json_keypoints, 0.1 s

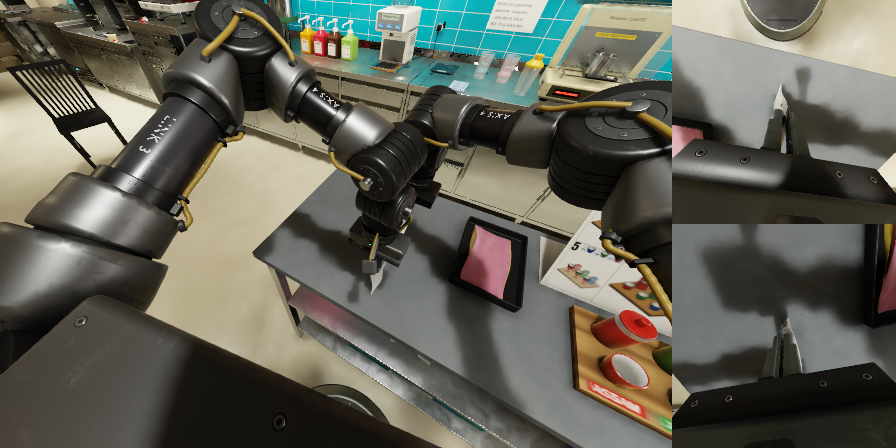R 606 0 126, 5 -1 -100, -22 -98 0, 2. L 421 41 126, 3 -4 -100, 22 98 -3, 8. Base. Head 20 49. Camera 124 27 593, 62 23 -75, 34 -94 0
{"right": {"points": [600.1, 0.6, 246.1, 608.3, 10.4, 126.3, 603.5, -11.0, 126.2]}, "left": {"points": [416.4, 45.4, 245.6, 423.6, 54.7, 125.4, 417.5, 27.4, 126.2]}, "base": [0.0, 0.0, 0.000], "head": [0.349, 0.851]}

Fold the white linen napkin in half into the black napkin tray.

{"right": {"points": [602.8, -1.3, 257.7, 613.5, 6.9, 138.0, 609.1, -13.9, 138.1]}, "left": {"points": [418.6, 42.3, 257.3, 427.5, 47.8, 137.0, 422.2, 23.1, 138.2]}}
